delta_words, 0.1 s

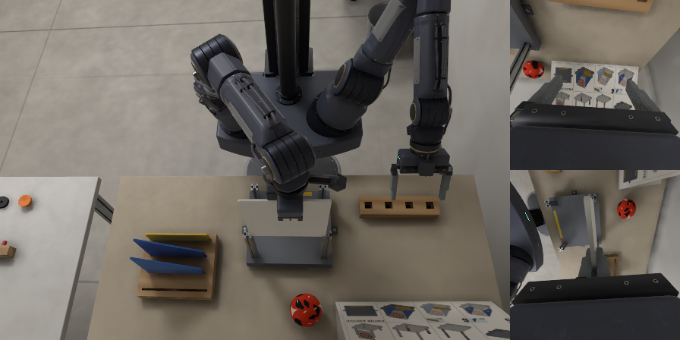R -1 820 329, 0 100 1, -4 1 -100, 5. L 321 1005 428, -2 82 -58, 100 0 -4, 110. Base. Camera 2072, -8 89 46, 100 9 0

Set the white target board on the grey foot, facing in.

R down 1 close 5 L right 0 B500500500
